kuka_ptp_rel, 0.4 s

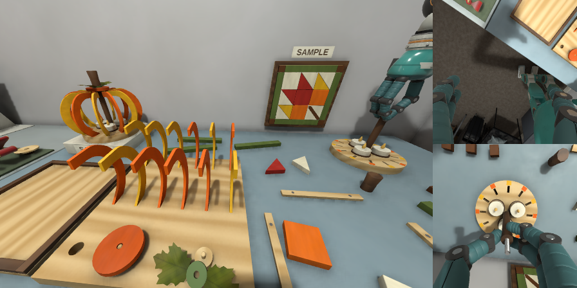R joints 24 109 -35 86 111 -70 -78, 338 -621 119, 0 -1 -100, 34 94 -1, 3, tips 0 -11 144, 12 10 146, -12 8 145. L joints 107 110 -70 124 -61 101 -49, 299 371 316, 0 0 -100, 0 -100 0, 126, tips 0 75 145, 12 -74 147, -12 -74 147. Torso joints 475. Base. Head -25 29. Camera 190 -39 234, 79 -37 -48, -43 -90 0

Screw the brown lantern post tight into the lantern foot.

R: PTP_REL {A1 0.10, A2 -0.12, A3 0.09, A4 0.03, A5 -0.05, A6 -0.61, A7 37.76}
R: GRIP(0.0)
